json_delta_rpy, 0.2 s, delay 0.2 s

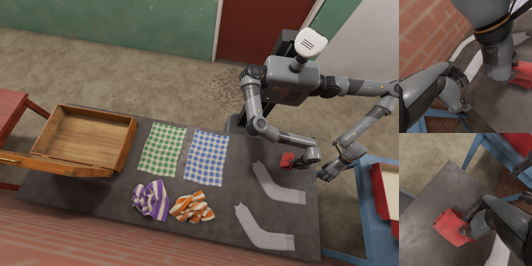R 427 178 824, -6 -47 -88, 8 88 -48, 4, tips 15 32 125, 24 52 125, 6 53 126, -13 49 121. L 482 310 900, 0 0 -100, -87 48 0, 40, tips 17 -18 123, 26 -75 124, 6 -75 124, -15 -75 121. Base. Camera 830 -405 1999, -39 -4 -92, -16 99 3

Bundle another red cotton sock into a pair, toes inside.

{"right": {"position": {"x": -0.4, "y": 3.4, "z": -9.2}, "rotation": {"roll": -5.6, "pitch": 0.5, "yaw": 1.3}, "grip": 0.00}}
